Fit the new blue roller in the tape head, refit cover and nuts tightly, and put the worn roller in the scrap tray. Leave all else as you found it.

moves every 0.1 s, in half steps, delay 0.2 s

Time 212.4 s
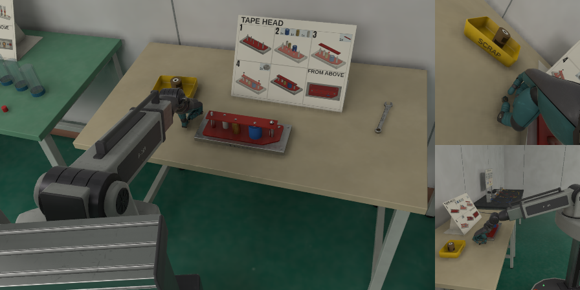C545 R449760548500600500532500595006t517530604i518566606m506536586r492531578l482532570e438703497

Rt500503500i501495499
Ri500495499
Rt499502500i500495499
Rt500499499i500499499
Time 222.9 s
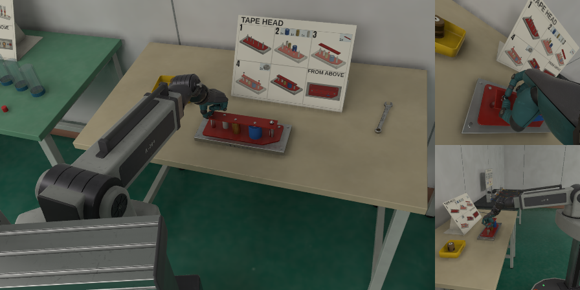C545 R474739531499600500572501569000t518536605i523557604m507533571r492529564l483531557e450685485

R497506503497618497500
R497506506497618497500
R497506506496618499500
R499506507499620499500
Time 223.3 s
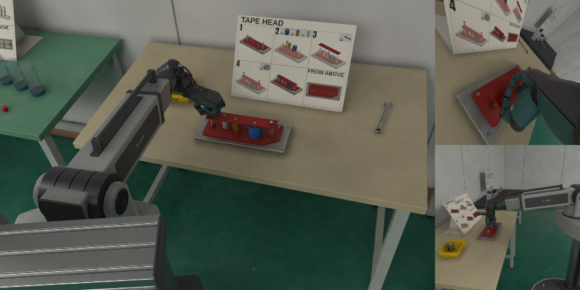C545 R472739531499600501600501493000t517536605i523557604m507532570r492529564l483531557e440685502

R499506507503620500500
R500506506506618500500
R501506507507618501500t503511492
R503504506508604503500
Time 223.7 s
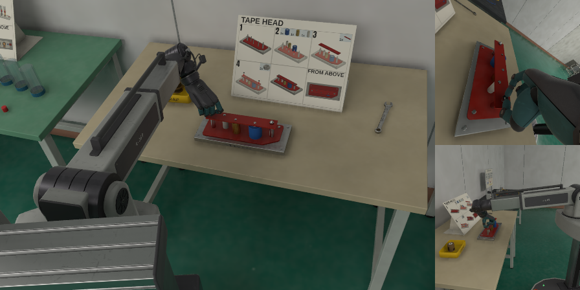C545 R472739531501600504559502419000t517536605i523557604m507532570r492529564l483531557e444686524

R504504504506560503500
R503504503
R503504503499504501500
hold
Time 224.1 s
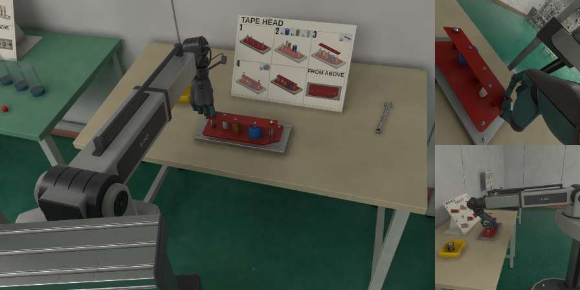C545 R471739532504600508504507400000t517536605i523556604m507532570r492529564l483531557e457685532

Rt504512491
R501500501
hold
hold
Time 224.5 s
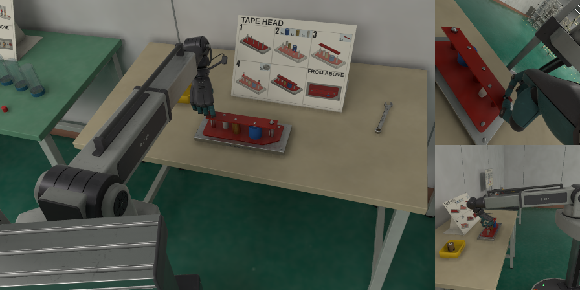C545 R471739532503600507503507400000t518536605i523556604m507532570r492529564l483531557e458685533

hold
R501500501
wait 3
R501502501500498500500t504511492
R504504501t502505497i499496498
R504504501500494500500t500499500i500501500r500501500l499500500
R504504501500490500500r500500499l499500500
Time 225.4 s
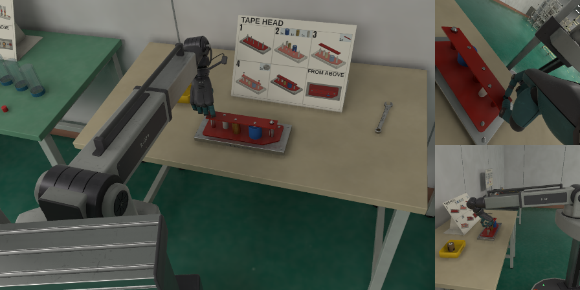C545 R471739532503600507503507400000t518537605i523557604m507532570r492529564l483531557e458685533

R504500501497478500500r500499500l501500500
R501496501496462499500t500498500i500502501r500499500l501500500
R501494499493432499500t500497500i500504501m500500504r500500503l501500503
R500494497492404500500t500494499i499507501m500502509r499501506l500500504
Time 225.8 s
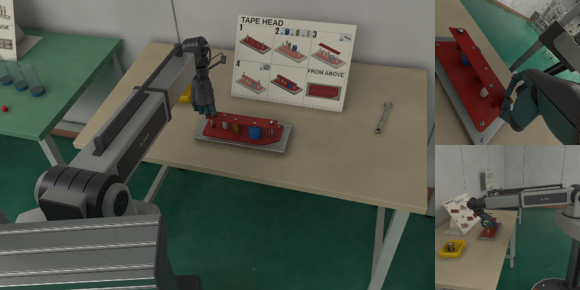C545 R472739532502600506512506401000t518536605i523557604m507532570r492529564l482531557e456685532

R501496499492390500500t500496499i498506501m500503512l500500509
R503498497494388500500i497504501m500502510r499502509l500500505
R506500497497388500500m500502508l500501508
R506500497500386500500i498501500m500502505r500502504
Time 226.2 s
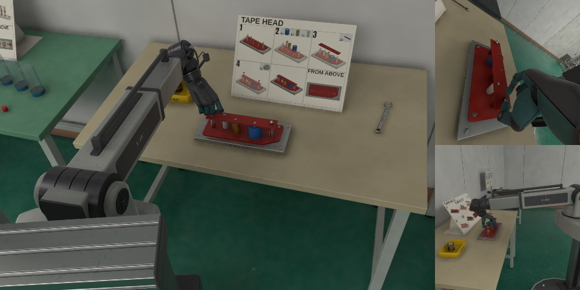C545 R472738532500600501576501434004t518530604i521564605m507534580r492529571l482531563e443685520

R504500499503386500500i498500499r500501503l500501506
R504500501503388500500l500501502
R504500501503388500500i499500500l500501502
R503500503504388501500
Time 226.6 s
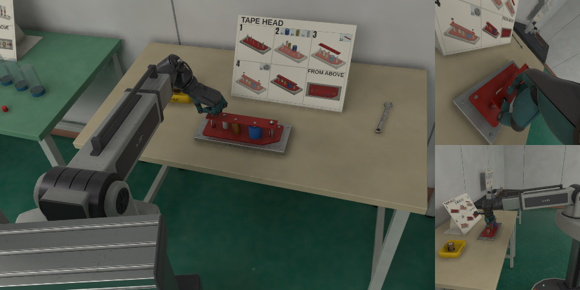C545 R473738531499600499600501501005t518530604i519565605m507536586r492531577l482532569e440685504

R503500503504394501500
R504498504504400501500
R503498503504402501500
R501498504503402503500
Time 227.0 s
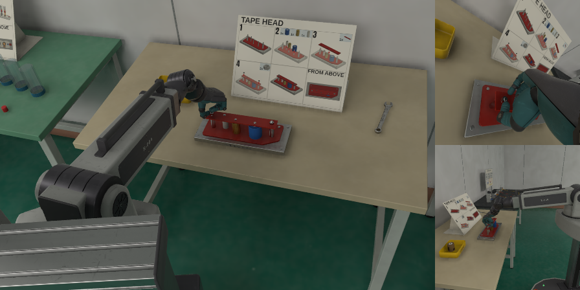C545 R474738532500600498568501573006t518530604i518565605m507536586r492531578l482532570e449684487

R501500507503398503500
R501500507504394504500
R500498506503390506500
R500498506501386504500
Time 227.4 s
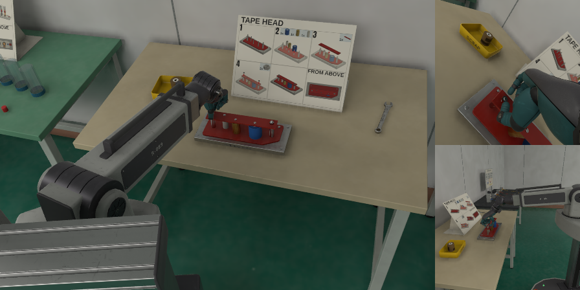C545 R474738532501600498502502600006t518530604i518565605m507536586r492531578l482532570e464684483

R499498507501386504500
R497498506500388503500
R496500504500388503500
R497504503499386501500
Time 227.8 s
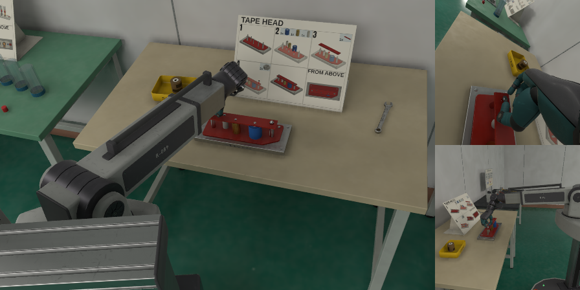C545 R474738533501600500428501570006t518530604i518565605m507536586r492531578l482532570e482685495

R497508503501386499500
R496508501504388496500
R496506501504406496500
R496502501500442497500
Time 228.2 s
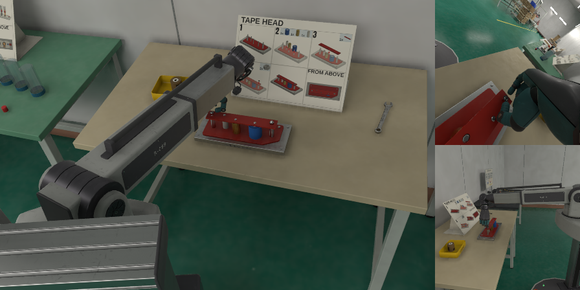C545 R473739533502600504401503484006t518530604i518565605m507536586r492531578l482532570e485686520

R497502500499472499500
hold
hold
R500500503500500500500
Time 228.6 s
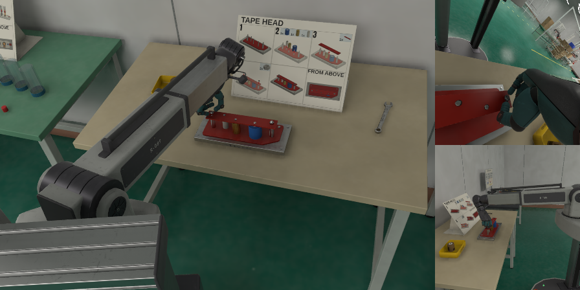C545 R472740533502600506414505449006t518530604i518565605m507536586r492531578l482532570e482686525

hold
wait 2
R500500500501484499500t499503500i500497499
R499500501501470496500t500505500i501495499
R499498501500478497500
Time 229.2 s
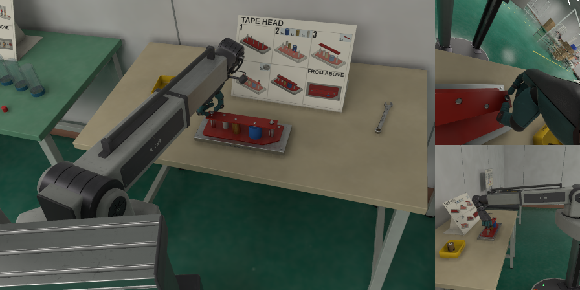C545 R472740533502600506415505448006t518530604i518565605m507536586r492531578l482532570e482686526

Ri500495499
R500500500i500496499
Rt500501500i500498500
R501500501500502500500t500502500i500501500
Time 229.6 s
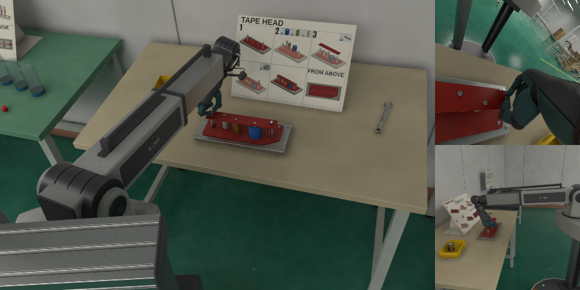C545 R472740533503600507423507436000t518535604i519560604m507536586r492531578l482532570e479685528

R501500501500506500500t500503500
R501502501499520501500t500504500
R501502501497538503500t500501500i500499500
R503502503494570506500t501503498i501495498m500499499r500499498l500500499
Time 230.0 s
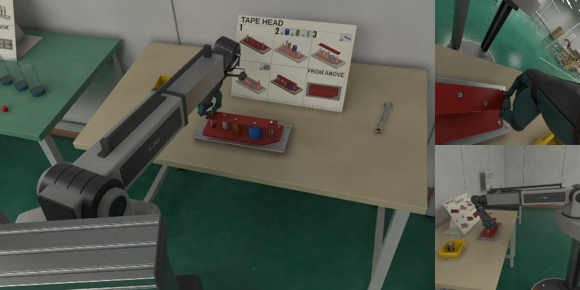C545 R472740533503600507421507439000t518537604i519560604m507536586r492531578l482532570e479685528

R503502503493600507500m500499496r500499496l501499498
R504502501494616506500m500498496l501499497
R506502500496618504500t500505497m500498496r500499496l501499497
R504502499500618503500t500506497i501496498m500498496r500499496l501500497
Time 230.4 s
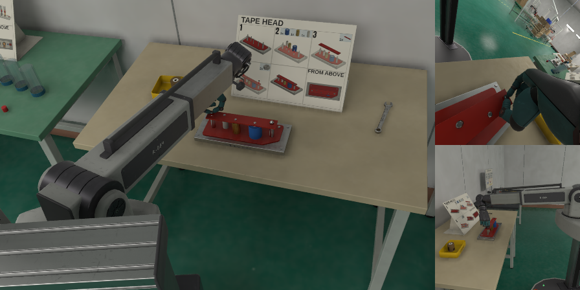C545 R473740533502600501400502492000t518537604i519558603m507536584r492531576l482532568e486686520

R503502497500618500500i501495498m500499496r500499496l501500497
R501502499500620500500t500507496m500499496r500499496l501500497
R500504497501618499500t501508496i501494497m500499496r500499496l501500497
R500504497500618497500
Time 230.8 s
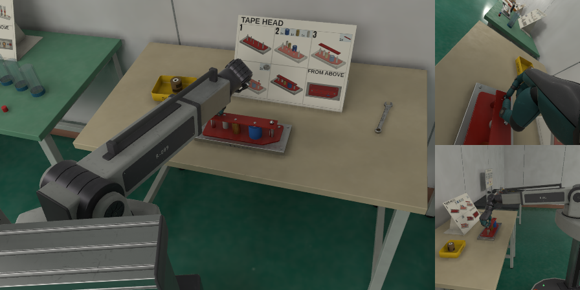C545 R474740533500600499438501578000t518537604i520558603m507533579r492529572l483531564e481686494

R500504497500618497500t501510494i501493496m500500497r500500496l501500498
R499504499500610497500m500500497l501500498
R497504500500602497500
R497504500500600497500t501512493i501492495m500500496r500500496l501500498
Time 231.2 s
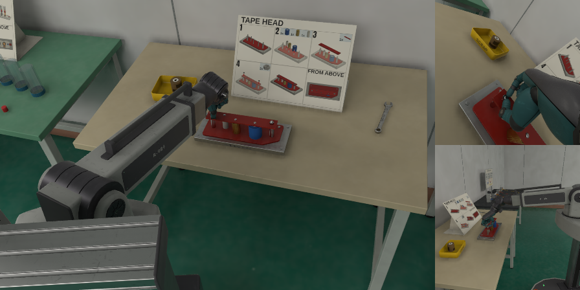C545 R474740532499600499517501599000t518537604i520558603m507533575r492529568l483531560e462685483

R497504500500598497500
R497504503500600497500
R497504503499608496500i501492496m500500498r499500497l500500499
R499504504497616497500
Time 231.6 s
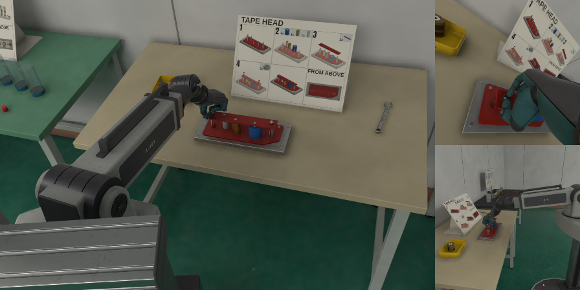C545 R474740531498600500572501569000t518537604i520558603m507533572r492529566l483531558e450685485

R499504504497618497500
R499504504497618497500
R497504506497618497500
R499504507499618499500
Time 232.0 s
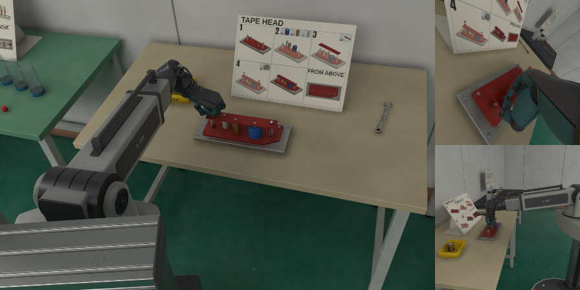C545 R472739531499600501598501482000t517537604i519558603m507533570r492529564l483531557e439686508

R500504506503618500500
R500504506506620500500
R501504507508618503500
R503504506508604503500
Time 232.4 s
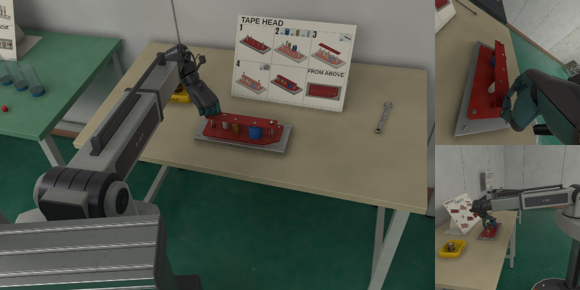C545 R472740532501600503559502419000t517537604i519558603m507533570r492529564l483531557e444686524

R503504503504560501500
hold
hold
R501500501500500500500
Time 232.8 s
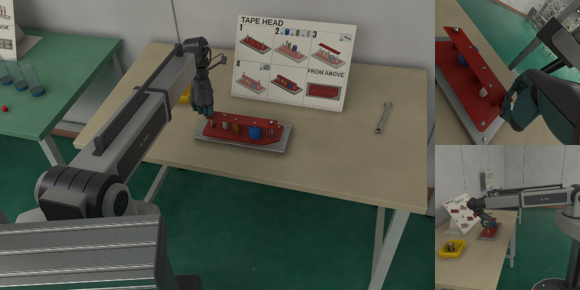C545 R471740532504600507504507400000t517537604i519558603m507533570r492529564l483531557e457686533

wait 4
R501500501
hold
hold
hold
R501502501t501507495i501495497r500500499
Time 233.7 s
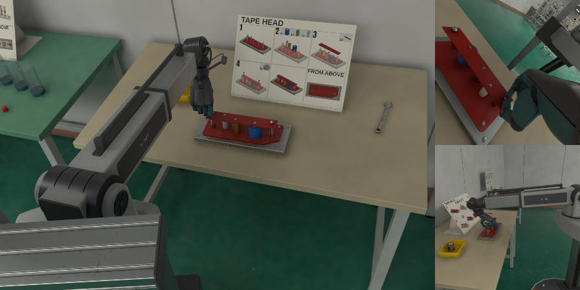C545 R471740532504600507503507400000t517537605i519558603m507533570r492529564l483531557e458685533

R503504500499498501500t500501499i500499499r500500499
R503504500499494501500t500499500i500501500r499500500l499500500
R503502500500490500500r499500500l499500500
R503498500497480500500t501498501i500502501r500501500l501500500
R500496500496462501500t500498501r501500500l501500500
R501494499494432500500t500495500i499504501m500500503r500500502l501500502
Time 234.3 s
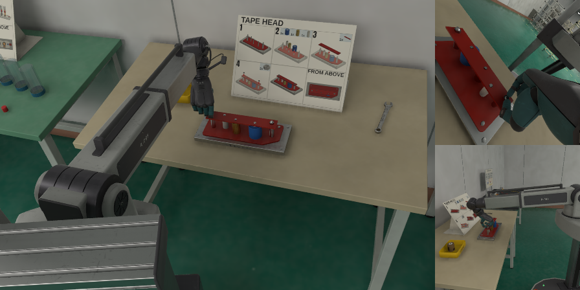C545 R472740532503600507507507400000t517536604i519558603m507533570r491528564l482531557e457686532

R503492497492404500500t500495499i499505501m500502505r500501505l500500508
R503494497492390500500m500502511r500501506l500500506
R504498499494388500500m500501506l500501508
R504500499499388499500m500500508r500501503
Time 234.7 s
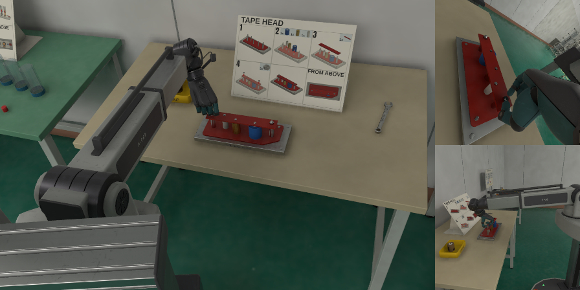C545 R472738532500600503552503415001t517532605i518562604m507533573r492529567l482531559e448685528

R504500499501386499500m499501506r499501503l500502504
R503500500501386499500r499501503l500501502
R504500501503388500500r499501503l500501502
R504500501504388501500m500501503r500501503
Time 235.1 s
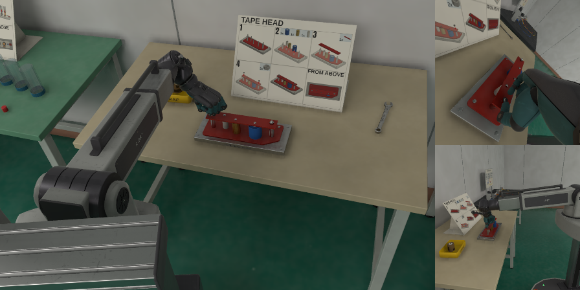C545 R473738531499600499598501481004t518530604i518564605m507534582r492530573l482532566e440685509

R504500501504388501500m500501502l501500502
R503500503504392501500r500500502
R503498503504398501500
R503498506504402501500l500500502
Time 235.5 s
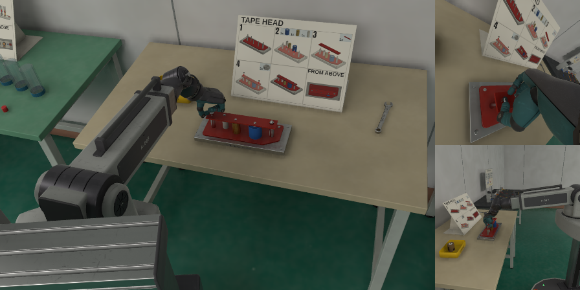C545 R473738531499600498581501559005t518530604i518565605m506535586r491532577l482532568e446684489

R503498506503402503500
R503500506503400503500
R500500506503394503500
R500498506501390504500
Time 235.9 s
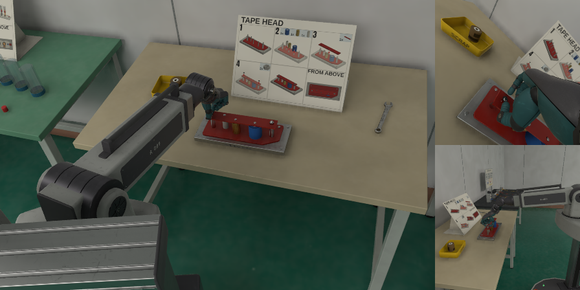C545 R474738532501600498520501598005t518530604i518565605m506536586r491531578l482532570e460684483

R499498507501386504500
R499498507501386504500
R500498506500386506500
R499500504500388503500
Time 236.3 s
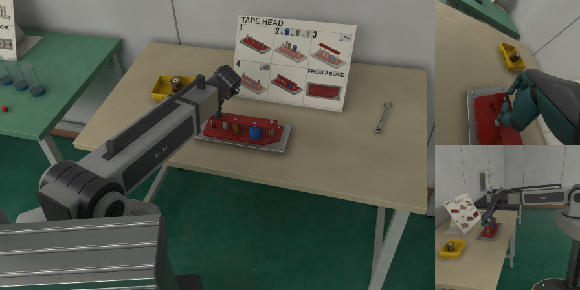C545 R474738533502600500436501576005t518530604i518565605m506536586r491531578l482532570e482685495

R496504504501388501500
R494506503501388499500
R496508501501388496500
R496506501503406494500
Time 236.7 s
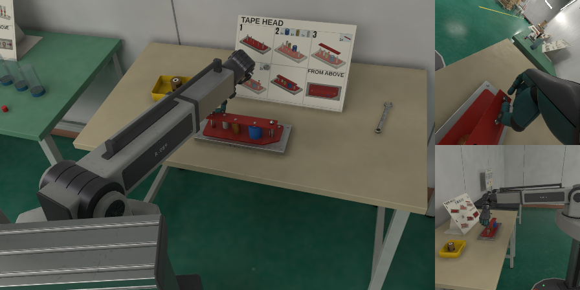C545 R473739533501600503400501504005t518530604i518565605m506536586r491531578l482532570e487686516

R496502501503440497500
R499500501500472500500
R501500501499490499500
hold
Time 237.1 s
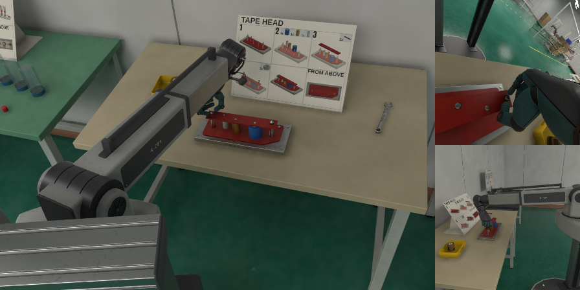C545 R472740533502600507414505450005t518530604i518565605m506536586r491531578l482532570e482686525

R499500501
hold
hold
hold
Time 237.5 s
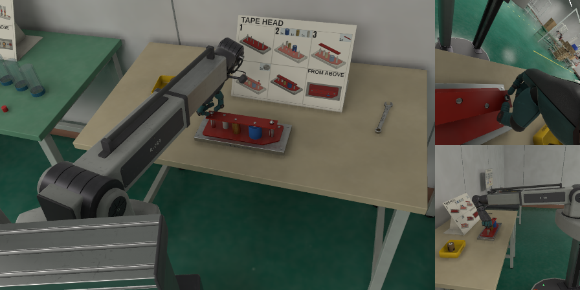C545 R472740533503600506415506448005t518530604i518565605m506536586r491531578l482532570e482686526

R499500499500488500500t500503500i500497500
R499500499501476499500t500505500i501496499
R499500501501482499500i501495499
R499500501i501495499
Rt500502500i500496499
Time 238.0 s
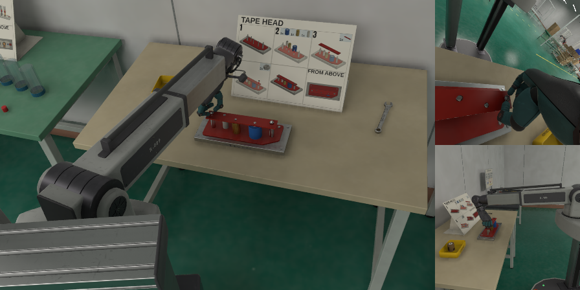C545 R472740533503600507420506440002t518532604i518562605m506536586r491531578l482532570e480686527

Rt500502500i500496499
R501500501500502500500t500501500i499500500
R501502501500506500500t500502498i500497499m500500499r500500498l501500499
R501502501499520501500m500499497r500499496l501500498
R501502501496538504500t501503498i501495498m500499496l501499497
